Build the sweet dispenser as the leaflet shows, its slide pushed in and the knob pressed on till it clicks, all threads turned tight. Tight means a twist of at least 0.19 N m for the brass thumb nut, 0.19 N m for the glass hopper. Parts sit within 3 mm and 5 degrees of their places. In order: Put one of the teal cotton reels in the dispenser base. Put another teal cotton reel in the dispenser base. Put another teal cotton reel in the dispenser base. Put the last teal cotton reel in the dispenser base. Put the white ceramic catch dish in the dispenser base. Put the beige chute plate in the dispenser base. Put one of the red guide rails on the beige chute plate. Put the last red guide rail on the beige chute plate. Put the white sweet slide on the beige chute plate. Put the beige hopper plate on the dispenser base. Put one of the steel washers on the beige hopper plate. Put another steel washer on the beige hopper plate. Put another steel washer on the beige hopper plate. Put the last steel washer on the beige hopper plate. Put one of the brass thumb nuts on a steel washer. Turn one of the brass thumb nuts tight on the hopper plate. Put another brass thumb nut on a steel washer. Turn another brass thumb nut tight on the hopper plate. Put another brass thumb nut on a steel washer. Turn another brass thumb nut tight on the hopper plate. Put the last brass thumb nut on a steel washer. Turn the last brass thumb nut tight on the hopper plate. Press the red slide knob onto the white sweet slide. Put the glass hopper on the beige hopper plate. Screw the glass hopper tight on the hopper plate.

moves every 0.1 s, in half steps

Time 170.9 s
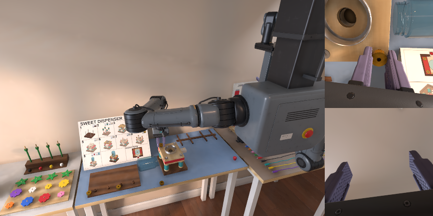C527 R647612558473469591413549491094e685678435 L492688483500600500400500501024e470602417

L500500500500616500500
L500500500500616500500
L500500500500616500500e499492503
L500500500500616500500
L500500500500616500500
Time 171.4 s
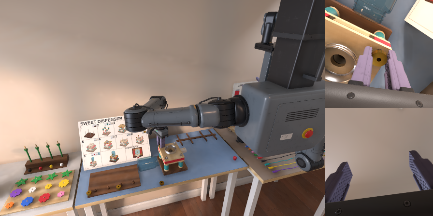C527 R647612558473470591413549491094e685678435 L492688483500600500455500590024e470601417

L500500500500616500500
L500500500500616500500
L500500500500616500500
L500500500500616500500
L500500500500616500500
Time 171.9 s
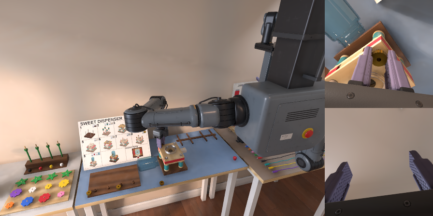C527 R647612558473469591413549491094e685678435 L492688483501600500560500580024e470601417

L500500500500616500500
L500500500500616500500
L500500500500616500500e499492503
L500500500500616500500
L500500500500616500500
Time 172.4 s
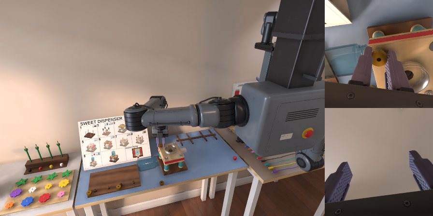C527 R647612558473469591413549491094e685678435 L492688483500600500599500483024e470600417

L500500500500616500500
L500500500500616500500
L500500500500616500500
L500500500500616500500
L500500500500616500500
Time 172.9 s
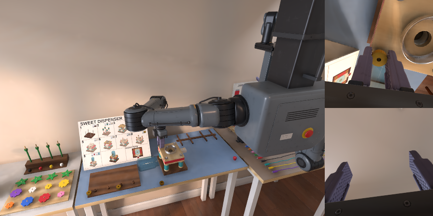C527 R647612558473469591413549491094e685678435 L492688483500600499529500404024e470601417

L500500500500608500510
L500500500500568500509
L500500500500524500500
hold
hold
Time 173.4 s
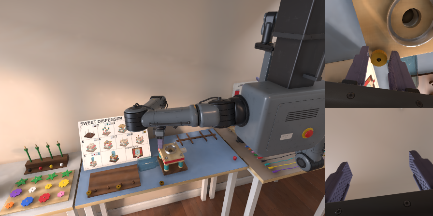C527 R647612558473469591413549491094e685678435 L492688483500600500488500401034e470601417

hold
L500500500500492500500
L500500500500450500500
L500500500500406500500e499494503
L500500500500388500500
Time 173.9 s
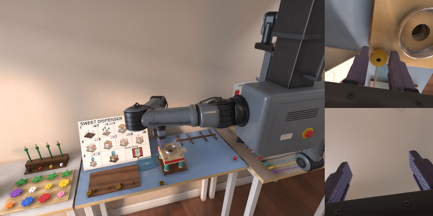C527 R647612558473470591413549491094e685678435 L492688483500600499535500406033e470600418

L500500500500386500500
L501502497500384500500
L500500500500384500500
L500500500500384500500
L501500502500384500500
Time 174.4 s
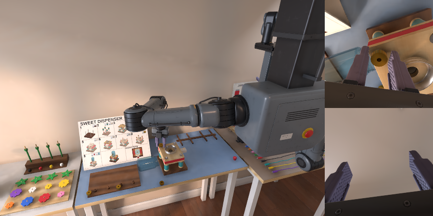C527 R647612558473469591413549491094e685678435 L492688483500600500599500489033e470601417

L501500502500384500500
L500500500500384500500
L500498500500384500500
L500500500500384500500e499494503
L500500500500384500500
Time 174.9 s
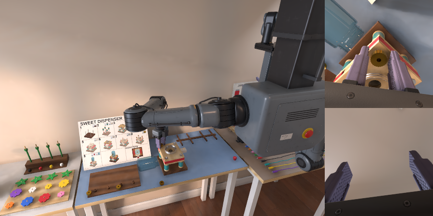C527 R647612558473470591413549491094e685678435 L492688483501600500555499584033e470601417

L500500500500384500500
L501502497500384500500
L500500500500384500500
L498500501500384500500
L498500501500384500500
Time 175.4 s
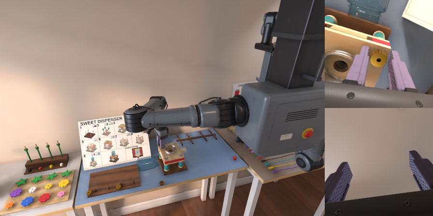C527 R647612558473469591413549491094e685678435 L492688483500600501450499586033e470601416

L500500500500384500500
L502500499500384500500
L501500502499384498500
L500500500499384498500e499496503
L500500500500384500500
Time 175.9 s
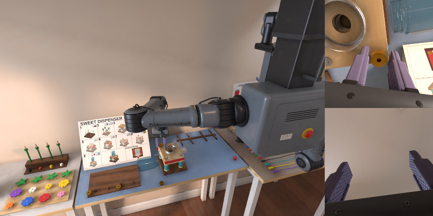C527 R647612558473469591413549491094e685679435 L492688483500600500400500494033e470602417

L500498500500384500500
L500500500500384500500
L500500500500392500467
L500500500500434500500
L499500498500476500500
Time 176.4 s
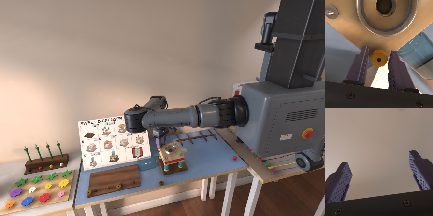C527 R647612558473469591413549491094e685679435 L492688483499600500439500421033e470602417

hold
L500500500
hold
hold
hold
L500500500500550500500
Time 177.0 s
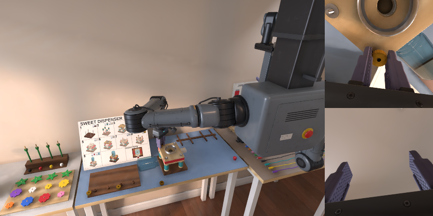C527 R647612558473469591413549491094e685679435 L492688483499600500435500424024e470602417

L500500500500600500500
L500500500500614500500
L500500500500614500500
L500500500500616500500e499492503
L500500500500618500500
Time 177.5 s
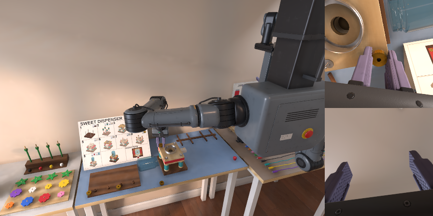C527 R647612558473469591413549491094e685679435 L492688483500600501402500522024e470601416

L500500500500618500500
L500500500500616500500
L500500500500616500500
L500500500500616500500
L500500500500616500500
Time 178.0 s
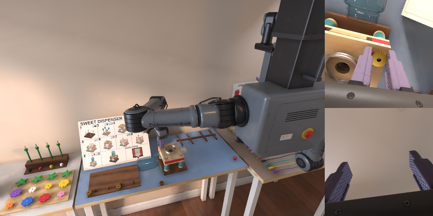C527 R647612558473469591413549491094e685679436 L492688483501600500476500597024e470601416

L500500500500616500500
L500500500500616500500
L500500500500616500500
L500500500500616500500e499492503
L500500500500616500500
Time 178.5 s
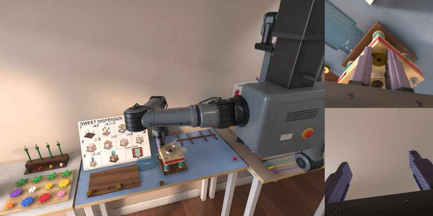C527 R647612558473469591413549491094e685679435 L492688483501600500576500565024e470601417

L500500500500618500500
L500502500500616500500
L500502500500616500500
L500502500500616500500
L500502500500616500500
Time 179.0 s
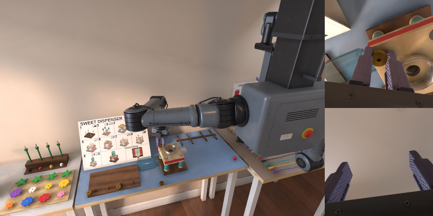C527 R647612558473469591413549491094e685678435 L492688483500600499592500461024e470601417

L500502500500616500500
L500502500500616500500
L500502500500616500500
L500502500500616500500e499492503
L500502500500608500510
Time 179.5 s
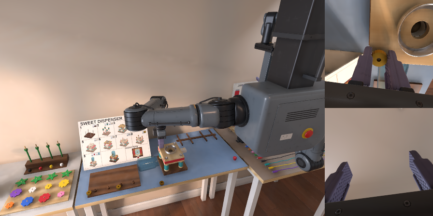C527 R647612558473469591413549491094e685678435 L492688483499600500508500400024e470600417

L500502500500568500509
L500502500500524500500
hold
L500500500500492500500
L500498500500450500500
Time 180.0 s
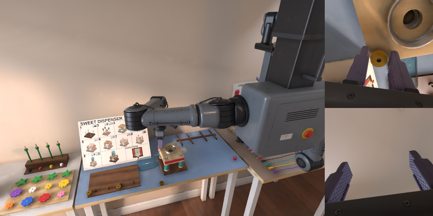C527 R647612558473469591413549491094e685678435 L492688483499600500495500400033e470600418

L500498500500406500500
L500500500500386500500
L500502500500384500500
L500500500500384500500
L500500500500384500500
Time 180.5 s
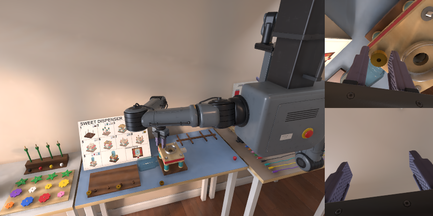C527 R647612558473469591413549491094e685678435 L492688483500600499585500447033e470601418

L500500500500382500500
L500500500500382500500
L500500500500384500500e499494498
L500500500500384500500
L501500502500384500500
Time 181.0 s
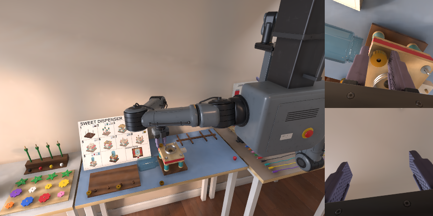C527 R647612558473469591413549491094e685678435 L492688483501600500585499553033e470601417

L502500499500382500500
L500498500501384502500
L499500498500384500500
L500500500500382500500
L500500500500392500467
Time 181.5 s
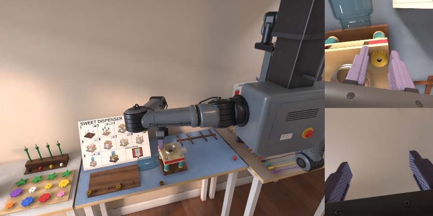C527 R647612558473469591413549491094e685678435 L492688483500600500491500600033e470601416

L501500502500434500500
L500500500500476500500
hold
hold
hold
L500502500500546500500
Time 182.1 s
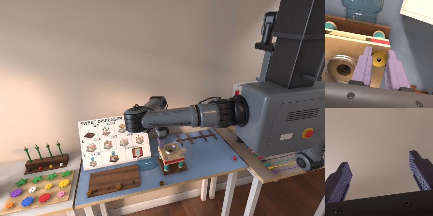C527 R647612558473469591413549491094e685678435 L492688483500600501471499596024e470602416

L500502500500592500500
L500502500500608500500e499494503
L500502500500608500500
L500502500500608500500
L500502500500608500500
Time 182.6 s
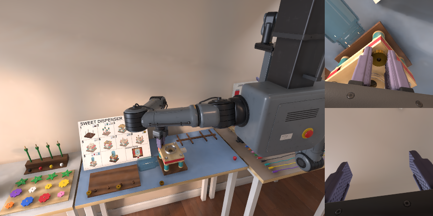C527 R647612558473470591413549491094e685678435 L492688483501600500562499579024e470601417

L500502500500608500500
L500502500500608500500
L500502500500608500500
L500502500500608500500
L500502500500608500500
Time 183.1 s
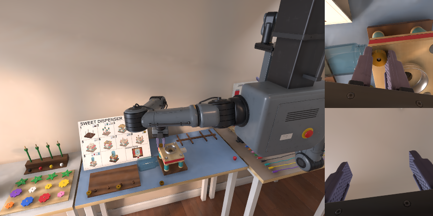C527 R647612558473469591413549491094e685678435 L492688483501600500599499488024e470601417

L500502500500610500500e499494503
L501502502500610500500
L501502502500608500500
L500502500500610500500
L500502500500604500500
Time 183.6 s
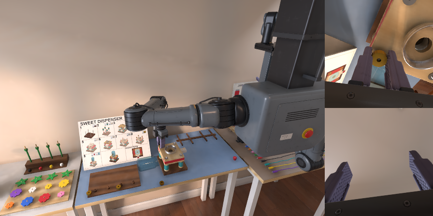C527 R647612558473469591413549491094e685678435 L492688483500600499542499409025e470601418

L500502500500566500500
hold
hold
hold
L500500500500520500500
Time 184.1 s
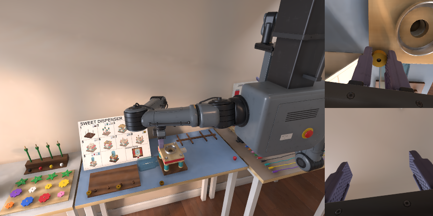C527 R647612558473469591413549491094e685678435 L492688483500600499514499401024e470601418

L500500500500536500513
L500500500500526500500
L500500500500510500500
L500500500500504500500
hold
